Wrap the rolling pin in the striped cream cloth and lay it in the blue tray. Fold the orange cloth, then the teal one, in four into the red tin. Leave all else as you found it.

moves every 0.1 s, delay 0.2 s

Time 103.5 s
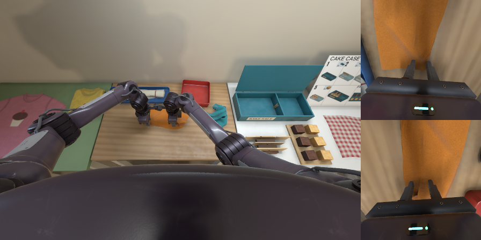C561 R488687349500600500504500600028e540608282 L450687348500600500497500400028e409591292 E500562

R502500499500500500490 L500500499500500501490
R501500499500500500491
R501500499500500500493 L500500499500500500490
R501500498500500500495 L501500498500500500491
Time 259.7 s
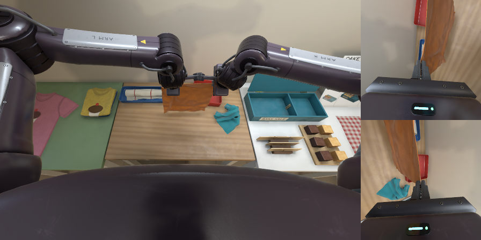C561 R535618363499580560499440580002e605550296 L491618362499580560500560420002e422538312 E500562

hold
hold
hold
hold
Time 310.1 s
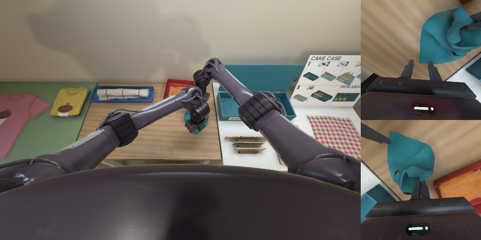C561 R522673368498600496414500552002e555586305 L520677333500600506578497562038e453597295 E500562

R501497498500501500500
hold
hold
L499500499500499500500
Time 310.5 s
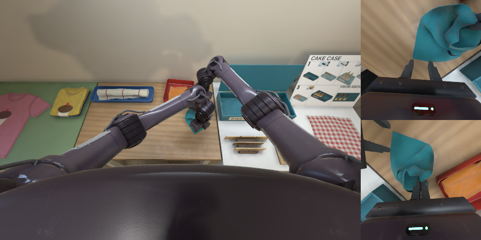C561 R524672368497600496416500555002e557586305 L523677334500600505575497566038e457596294 E500562

hold
R500499498 L497505499499503500497
L492515500496509500500e503503496
L491522500496509500500e504505493
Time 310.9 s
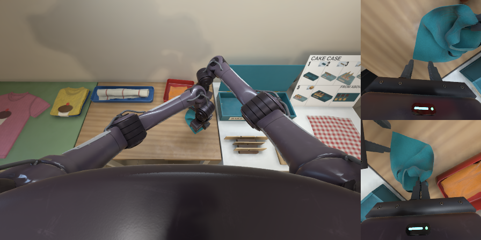C561 R524672368497600496416500555002e556586305 L523679334500600505576497565038e457596294 E500562

L494523498498505500500e505504495
L497516499499502500500e505501498
Le503499500
L498503499500500500500
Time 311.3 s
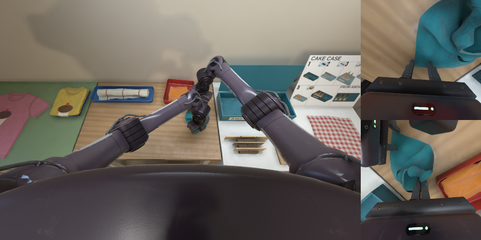C561 R524672368497600496416500555002e557586305 L521687334500600500582500558035e459598292 E500562

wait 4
L498503498500500500490
L499503497500500500490
L499503497500500500490
hold
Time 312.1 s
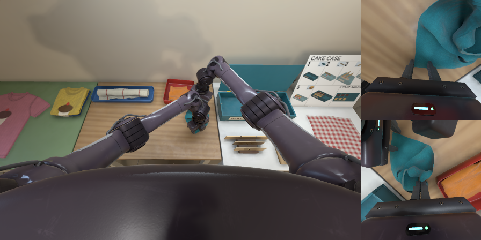C561 R524672368497600496416500555002e557585305 L521687335500600500582500557035e459598292 E500562

L498503498500499500490
L498503498500499500490
L498503498500500500490
hold
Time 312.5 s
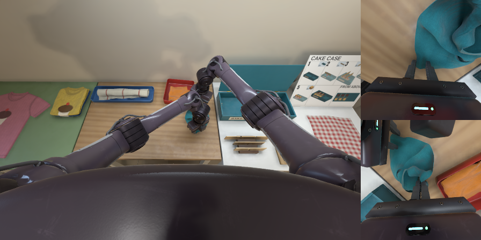C561 R524672368497600496416500555002e557585305 L521687334500600500582500558025e459599292 E500562

hold
L498503498500500500492
L498503498500500501492
L498503498499500501492
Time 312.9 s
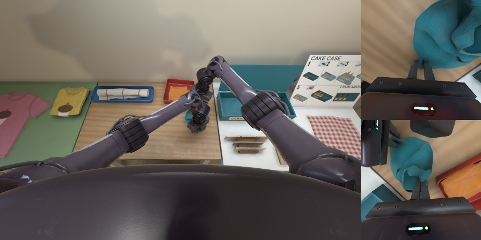C561 R524672368497600496416500555002e557585305 L521687334501600500582499557015e459599292 E500562

hold
L498503498500499500500
L497503497500499500495
L496502497
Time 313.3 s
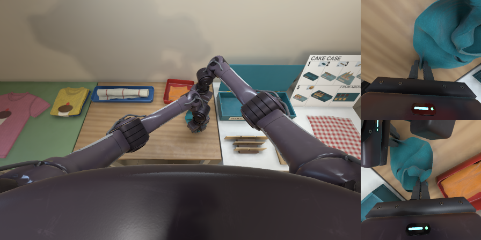C561 R524672368497600496416500555002e556585305 L521687335501600500582499557005e459599292 E500562

L496495498
L496488499
L499484499
L500485499
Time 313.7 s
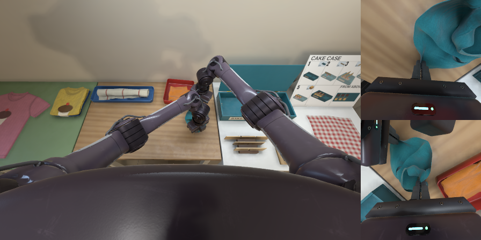C561 R524672368497600496416500555002e557585305 L520686334501600500582500558002e457599292 E500562

L499490499
hold
hold
hold
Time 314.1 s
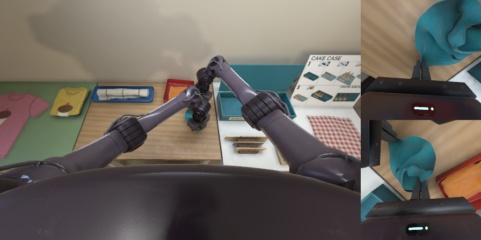C561 R524672368497600496416500555002e557586305 L520681334501600500582500558002e457599292 E500562

R499499498
hold
R501496497502503500500 L496494496501507500500e496504496
R504492496505508500500 L490486494503516500500e486510493
R508490493508511500500 L484480492506524499500
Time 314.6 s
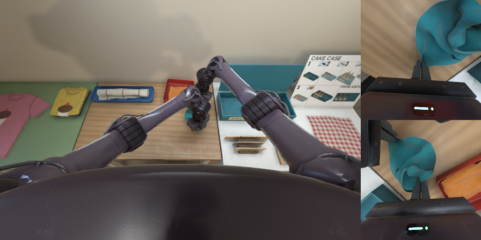C562 R524671368497600497417500556002e558587304 L520680334500600501584499554002e456600291 E500562

R509487492510513499500 L481476491507529499500
R509485490510514500500 L480475491507530501500e468494509
R508483488510514501500 L478474493509531502500e464479522
R508480485510514502500 L477474494510530504500e461471526
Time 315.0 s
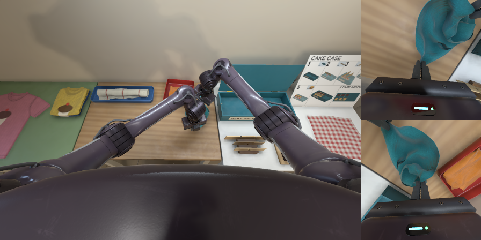C561 R528666365498599511429491570002e571595296 L512670331503599511599495515002e443602291 E500562

R507477482511513503500 L476474493511529506500e465470522
R506476480511513504500 L476473493512529506500e467468519
R506475479511513505500e529500481 L476473493512529506500e467462518
R506475478510513504500e533490487 L476473493513529506500e468456517
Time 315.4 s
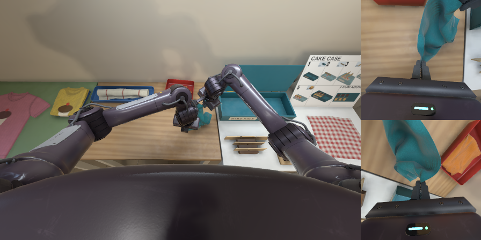C561 R531657358498596528446475581002e583601284 L502659328505596526595504470002e426590300 E500562

R506476478510513504500e531485489 L477473494513529506500e469452513
R504475477510513505500e529484491 L477472494512528507500e471458507
R503471474509512506500e526482494 L477470494512528509500e473468500
R501470472508511506500e521480499 L479469494511526511500e480468500
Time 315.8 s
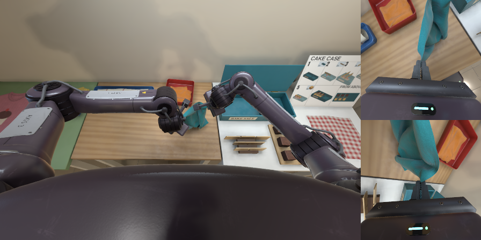C561 R534646349499590544465458584002e597595278 L492647326511590542572522434002e412570306 E500562

R498470471506510506500e519469510 L481469496510522512500e490460505
R497471472505509507500e518454520 L483471497509519512500e497455505
R498474475504508506500e515447524 L485474498507516511500e499457504
R499477477503507505500e507446525 L487477498506514510500e500461501
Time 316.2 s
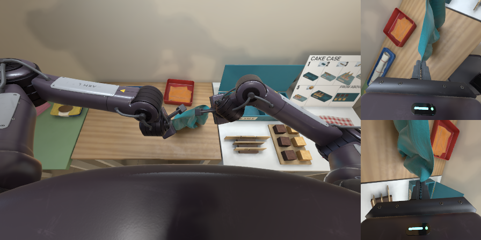C561 R534633336497584554483447583002e607581281 L484633324512585552539544419002e407553307 E500562

R498478478503507505500e501445526 L487478497506514510500e500463499
R498478479503507505500e494443525 L487478497506514510500e497470496
R498479480503506504500e487443524 L488479497506513509500e494475493
R499486486502504502500e488461516 L493486498504508505500e497484495
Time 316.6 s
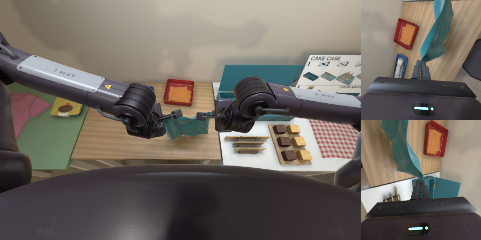C561 R533623326496581558497441581002e608557292 L478623323511582557513555418002e406537306 E500562

Re494484506 L497495498502503502500e499495498
L500499499e498500499
Le498500499
hold
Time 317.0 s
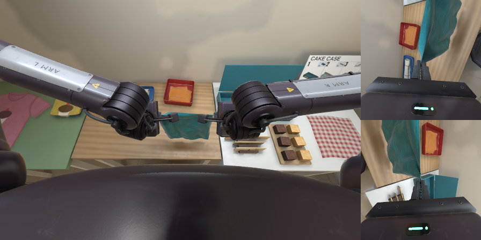C561 R534620323497580560500440580002e605547296 L476620323512580559504559419002e405533305 E500562

hold
hold
hold
R498499499
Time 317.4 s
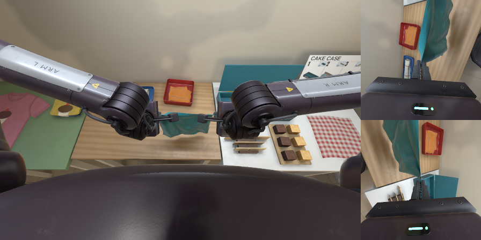C561 R534620323497580560500440580002e605547296 L476620323512580559504559419002e405533305 E500562

L501500498
hold
hold
hold
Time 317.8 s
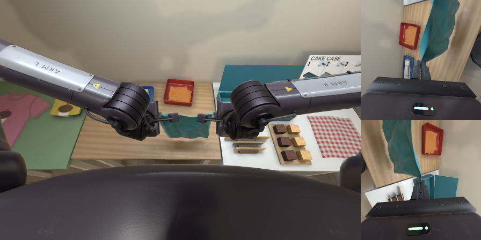C561 R533620323497580560500440580002e605547296 L476620323512580559504559419002e406533305 E500562

hold
hold
hold
L500499499
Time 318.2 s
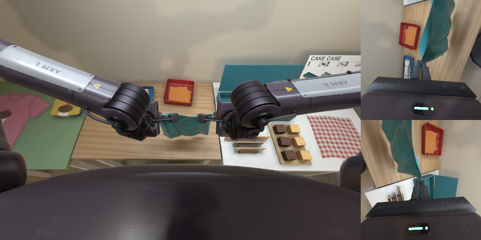C561 R533620323497580560500440580002e605547297 L476620323512580559504559419002e406533306 E500562

hold
hold
hold
hold
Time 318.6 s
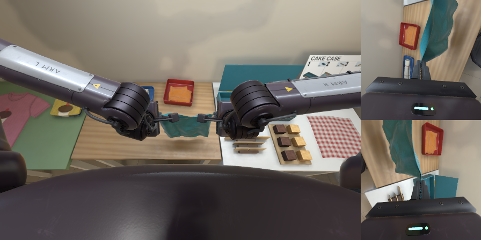C561 R533620323497580560500440580002e605547296 L476620323512580559504559419002e406533305 E500562

hold
hold
hold
hold
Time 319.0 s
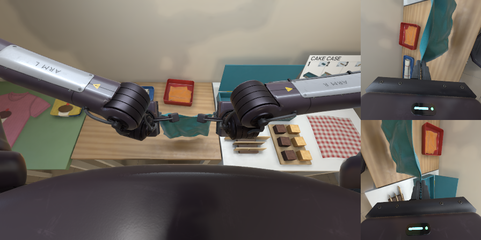C561 R533620323497580560500440580002e605547296 L476620323512580559504559419002e406533305 E500562

hold
hold
hold
hold
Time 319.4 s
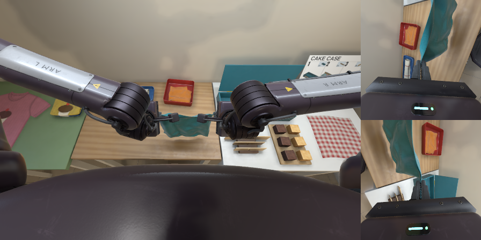C561 R533620323497580560500440580002e605547296 L476620323512580559504559419002e406533305 E500562

hold
hold
hold
hold
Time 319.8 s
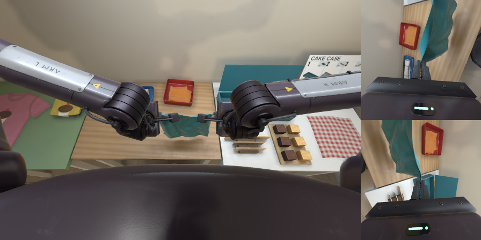C561 R533620323497580560500440580002e605547296 L476620323512580559504559419002e406533305 E500562

hold
R500509510497500500500e505495496 L500509510497500501500
R500518522495500499500e506497495 L500518522495500502500e489511496
R500520534495500499500e504504497 L499521533495499503500e495510501
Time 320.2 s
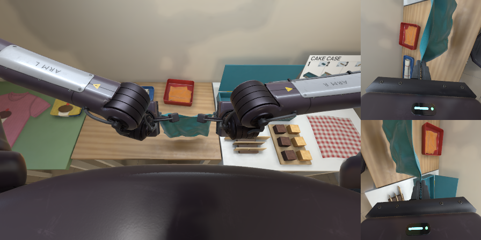C561 R533621325497581558500441581002e605545296 L476621325511581558504558418002e405533305 E500562

R500521540495501499500e499507501 L499521540496499504500e504508504
R501520543496501499500e495512504 L500520542496499504500
R500517543497500499500 L501516543498499504500
R500519541498500500500 L501519541498499504500
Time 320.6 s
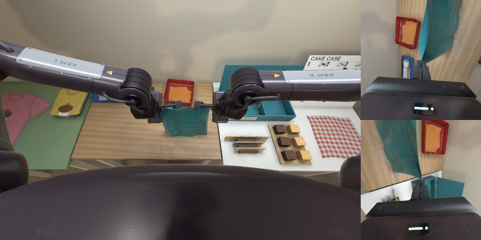C561 R534631342499585552500448585002e605549296 L476631342505586552502552414002e406538306 E500562

R500523539497500500500 L500523539497499503500
R500530534496500500500 L500530534497500502500
R499536529496500500500 L500536529496500501500e520518509
R499539527496500500500 L499538526496500500500
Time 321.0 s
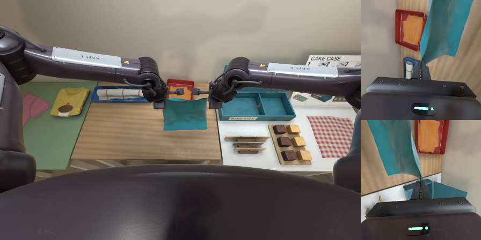C561 R534642360500588547500453588002e599554300 L476642360500588548500548412002e413544310 E500562

R500538525496500500500 L500537525496500500500
R500532519497500500500 L500531519497500500500
R499523513498500500500e480510509 L500522513498500500500
R499511505 L499511506
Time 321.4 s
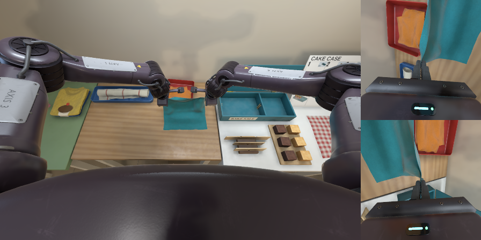C562 R534659371500591542500458591002e590561304 L477659371500591542500542409002e421553312 E500562

hold
R500499498
hold
hold
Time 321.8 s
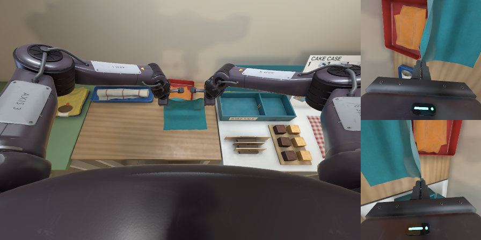C561 R534662373500591541500459591002e588562306 L477662373500591541500541409002e423555313 E500562

R500501497 L500501498
R500506490501499500500 L500506489501500500500
R500511482503499500500 L500511478503500500500
R500516474506499500500 L500516470506499500500e494510497
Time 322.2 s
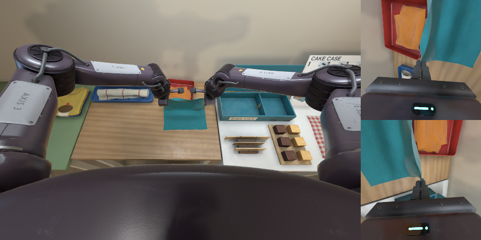C562 R534663372500591542499458591002e589562305 L477663371500591542500542409002e423556312 E500562

R499520470507499500500 L500520466507499500500e497513497
R500522469507499500500 L500523464507499500500e499515497
R500523471507499500500 L500523465506499500500e496522494
R500524472506499500500 L500524466506499500500e494526492
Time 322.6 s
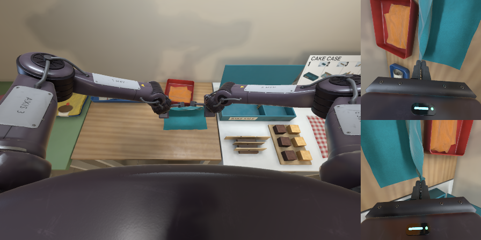C561 R534671360499587550498450587002e593567301 L477672358499587550502550414002e420561311 E500562

R499523473506499501500 L499524468506499500500
R499519477505499501500 L499519473505499500500
R501514483504500500500 L500513481504500500500e502513496
R500507491 L500507490e500508497
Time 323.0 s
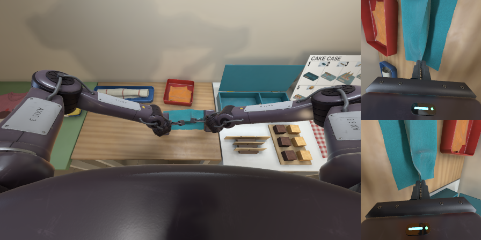C561 R534682349498582557497443582002e595572299 L477682344498582557503557418002e419571308 E500562

L500502496
hold
hold
hold
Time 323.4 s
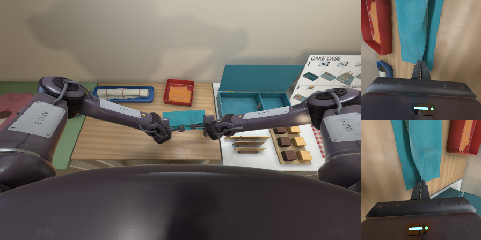C561 R534684347498581559497441581002e594573299 L477684342498581559503559419002e419573307 E500562

hold
L499499500
R501499500
hold
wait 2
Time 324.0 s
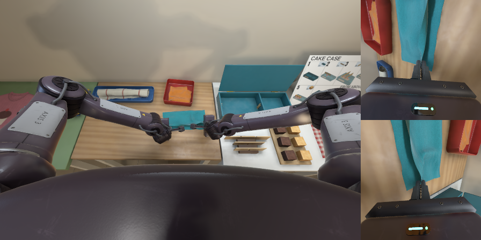C561 R534684347498581559497441581002e594573298 L477684342498581558503559419002e419573307 E500562

hold
R499499499500500500522 L500499499500500500522
hold
hold
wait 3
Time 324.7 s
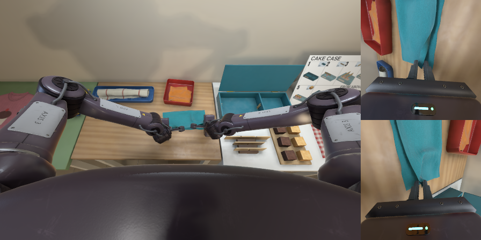C561 R534684347498581559497441581024e594573298 L477684342498581558503558419024e419573307 E500562

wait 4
R500496497 L500497497
R500487490 L500487490
R500479484e510488498 L500479485
R500478483 L500478483
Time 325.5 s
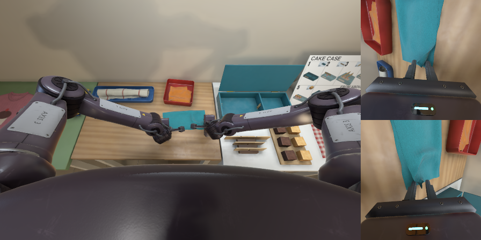C561 R534681345498581558497442581024e596572298 L477681340498581558503558419024e418572307 E500562

R500482486 L500481486
R500490493 L499490493
R500497498
hold
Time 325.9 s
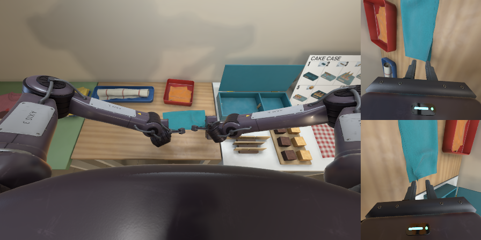C561 R534674340498581559497441581024e600568297 L477674335498581559503559419024e413571306 E500562

L500500499
hold
hold
L500499497
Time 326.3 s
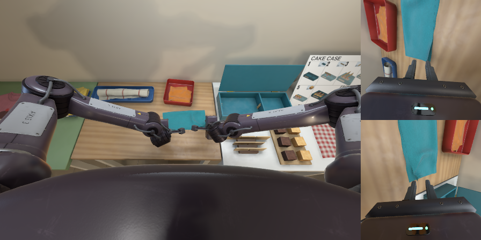C561 R534674340498581559497441581024e600568296 L477674335498581558503558419024e413571306 E500562

R500500498
L499500499
hold
hold
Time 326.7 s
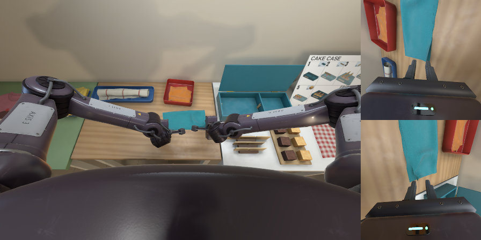C561 R534674340498581559497441581024e600568296 L477674335498581558503558419024e413571306 E500562

R498503505494499500484 L500503505494499500484
R498506511487499499500 L499507510487499499500
R499507514484499499500 L498508513484499499500e502497502
R498508513483499499500 L498507513483500499500
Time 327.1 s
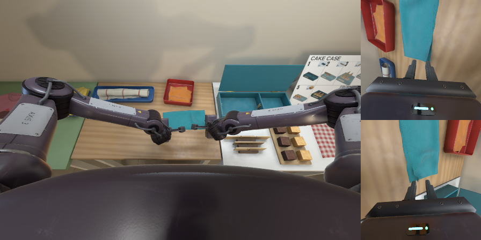C561 R534676343498586551496449586019e599569297 L477676337498586550504550414024e413572306 E500562

R498507512483500499500 L499507512483500499500
R499506511483500499500 L499507512484499499500
R499506511484499499500 L499506512484499499500
R498506512484499499500 L499506511484499499500
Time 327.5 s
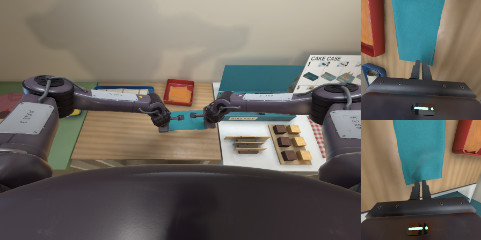C561 R533679348499596527495473596006e591570301 L476680343499596527505527404006e416571307 E500562

R498507512484499499500 L499507511484499500500
R498508511485500499500 L499508511485500500500
R499512506490500499500 L500512506490500499500
R499514502496500500500 L500515501496499499500
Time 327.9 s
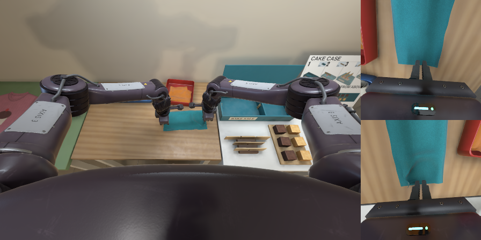C561 R533683354500600502494498600006e576573307 L476683349500600503506503400006e426573309 E500562

R500509499 L499510499499500500500
L500502498
R501501498
hold
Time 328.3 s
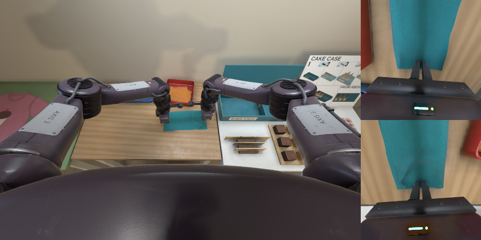C561 R532687355500600499494501600006e572575308 L476687349500600498506498400006e431576309 E500562

R501501498500500499540 L499501498500500500540
R501501494500500499540 L500501494500500500540
R501500488500500500540 L500500488500500500540
R502500485500500500540 L500500485500500500540
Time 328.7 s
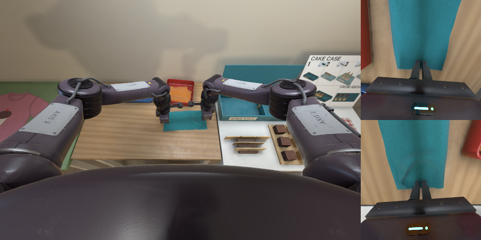C561 R533687354500600499494501600006e572575308 L476687349500600499506499400006e430576309 E500562

R502500485500500500540 L500500486500500500540
R501500486500500500540 L500500486500499500539
R501500488500500500534e504498500 L500500488e497499500
R501500493 L500500493
